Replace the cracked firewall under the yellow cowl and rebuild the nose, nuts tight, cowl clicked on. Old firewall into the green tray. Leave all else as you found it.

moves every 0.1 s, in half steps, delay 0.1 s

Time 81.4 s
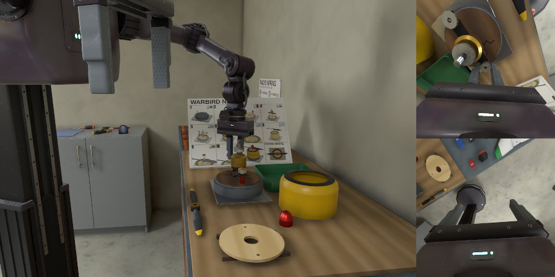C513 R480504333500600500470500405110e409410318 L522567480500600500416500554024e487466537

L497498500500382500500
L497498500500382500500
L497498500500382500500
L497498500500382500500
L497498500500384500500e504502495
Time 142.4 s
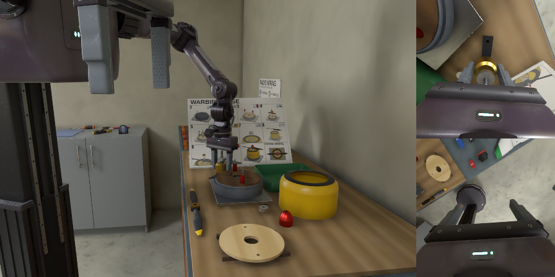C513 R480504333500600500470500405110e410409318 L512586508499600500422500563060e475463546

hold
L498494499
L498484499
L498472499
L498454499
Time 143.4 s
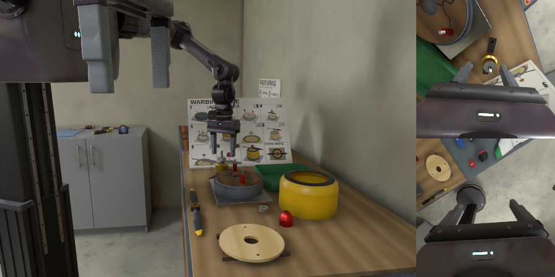C513 R480504333500600500470500405110e410409318 L514568503500600499414500551066e470460549

L527468415502432501500
L526478419500434500492
L517498435500448500500
L510518455500464500500
L504528480500482500500
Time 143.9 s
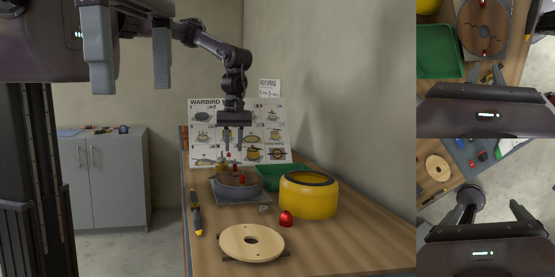C513 R481504333500600500470500405110e410409318 L521561482500600500400500497030e485461539

L500528494
L499522502
L499514502
L499506502
hold
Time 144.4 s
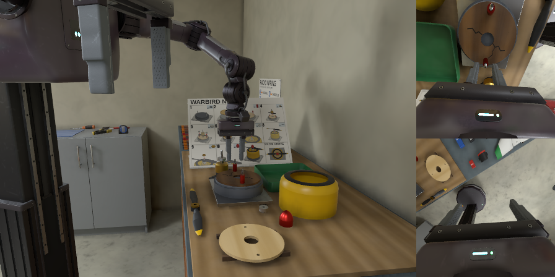C513 R480504333500600500470500405110e409409318 L522568480500600500401500489030e488463536

hold
L497510500
L497520500
L496526502
L497526500498500499500e509504489
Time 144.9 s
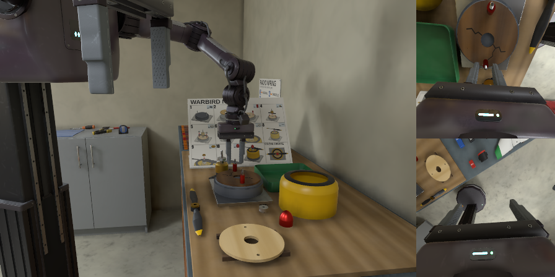C513 R480504333500600500470500405110e409409318 L522570480500600500401500489030e489464535

L496522499
L498512499
L497506500
L497502500
hold
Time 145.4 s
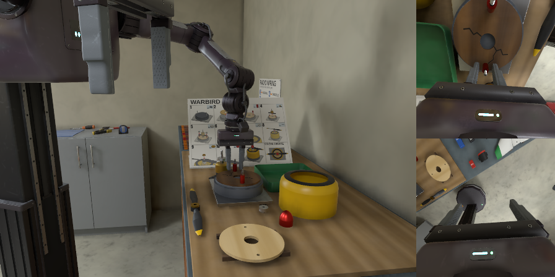C513 R480504333500600500470500405110e409409318 L521576480500600499401500489030e490465534

L499500502500500500470
hold
L498498499
hold
hold
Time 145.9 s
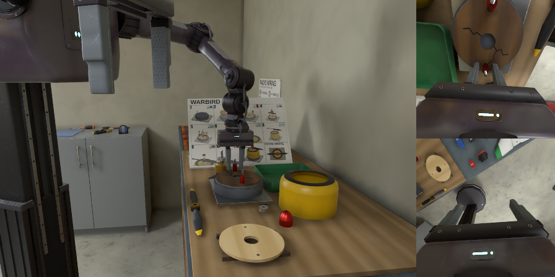C513 R480504333500600500470500405110e409409318 L521576480500600499401500489030e490465534

L497498500
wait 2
L497496500
L497486500
L497470500
L497446500
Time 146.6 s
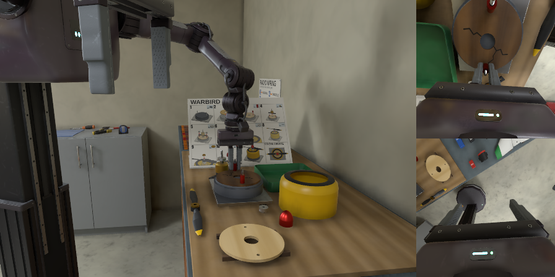C513 R480504333500600500470500405110e409409318 L521575480500600499401500489013e490465534

L497424500
L496408499
L494408489
L487450457
L481502425e553498445
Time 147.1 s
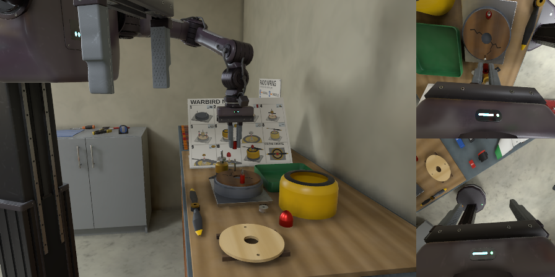C513 R480504333500600500470500405110e409409318 L521554479501600499401500489013e486459539

L478536409
L479546408
L475552410
L473550413
L473550413
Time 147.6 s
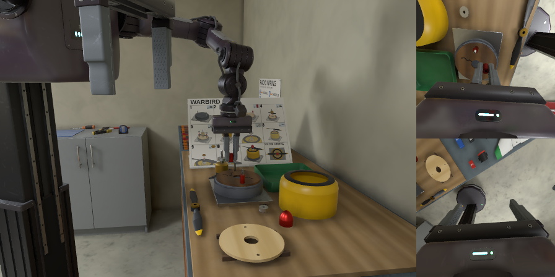C513 R481504333500600500470500405110e410409318 L516563456500600500401500489013e500463521

L475550412e533534407
L477550414e526532406
L479548421
L483552440
L489552464
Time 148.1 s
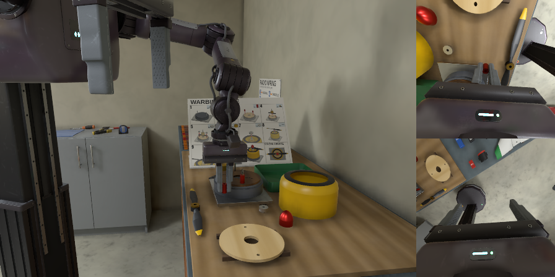C513 R480504333500600500470500405110e409409318 L510577432500600500401500489013e508473498

L493542486
L498532499
L499522502
L499514502
L499506502
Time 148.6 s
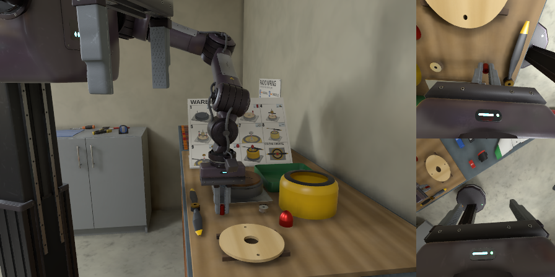C513 R480504333500600500470500405110e409409318 L508587427500600500401500489013e507480491

L497502503
hold
hold
L500498503500500500517
hold
L499498502
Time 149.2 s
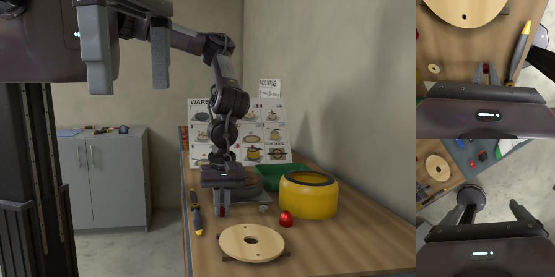C513 R480504333500600500470500405110e409409318 L508589427500600500401500489013e507481490

hold
hold
hold
hold
L497488503
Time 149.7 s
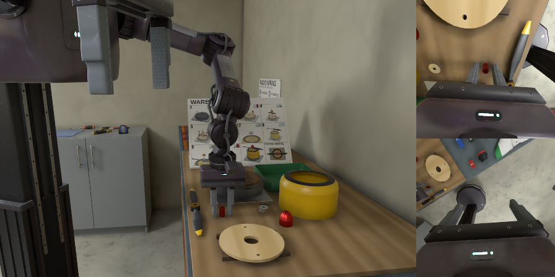C513 R480504333500600500470500405110e409409318 L509589427500600500401500489030e507480490

L497474503
L502454504
L506438511e507466517
L518434531e505456534
L531436553
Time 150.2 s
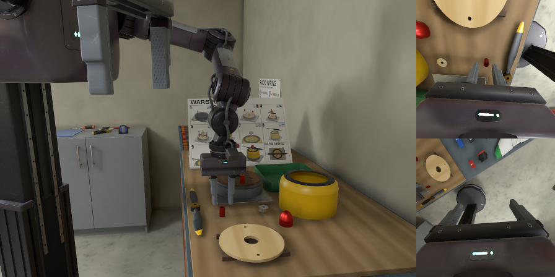C513 R480504333500600500470500405110e409409318 L509581427500600499401500489030e508476494

L537442567
L539448571
L540452572
L539460565
L529484552
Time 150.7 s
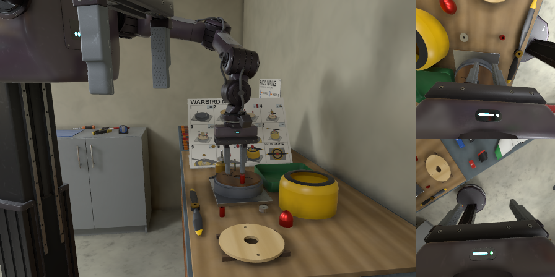C513 R480504333500600500470500405110e409409318 L519564445500600499401500489030e505465511

L521508537
L510522519
L502524507e505506488
L499520502
L498514499
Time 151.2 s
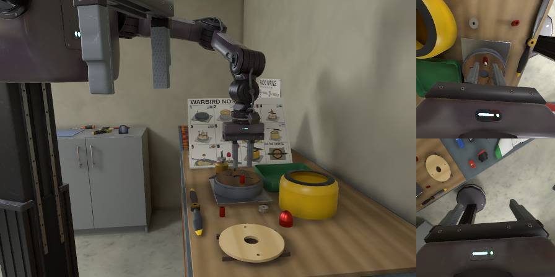C513 R480504333500600500470500405110e409409318 L524566453500600500401500489030e502465516

L497508500
hold
hold
L499510502
L499522502
